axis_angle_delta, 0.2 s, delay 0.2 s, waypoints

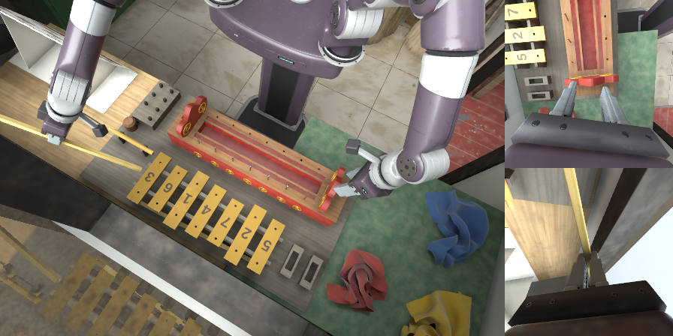R 652 -337 959, 39 -42 -82, 88 42 20, 11. L 393 369 995, 0 -27 -96, -97 24 -7, 45. Base. Camera 716 249 1675, -33 -14 -93, -50 87 5

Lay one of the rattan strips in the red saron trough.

right position: -4.0 8.2 0.7; rotation: 0.86 0.10 -0.51 23.1; gripper: 0.0
left position: 0.0 0.0 0.0
base: 0.0 0.0 0.0
